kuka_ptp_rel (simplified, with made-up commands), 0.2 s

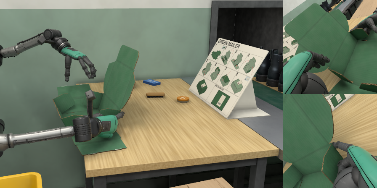R joints 3 15 3 96 84 -56 15, 489 -124 794, 0 98 -20, 98 -4 -19, 95, tips 9 -29 114, 37 122 115, 6 40 63, -10 38 59, -21 38 54. L joints 20 48 -17 124 64 -62 -4, 459 134 887, 7 -23 -97, -71 67 -21, 96, tips 15 12 123, 21 -106 124, 4 -106 125, -12 -107 122, -28 -105 102. Torso joints 226. Base. Camera 231 -1189 1211, 34 89 -29, 93 -36 0

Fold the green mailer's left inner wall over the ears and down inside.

R: GRIP(95.1)
R: SET_index({index_x -0.5, index_y 3.0, index_z -1.4})
L: PTP_REL {A1 2.57, A2 -8.51, A3 -10.26, A4 7.71, A5 -26.12, A6 -12.59, A7 22.69}
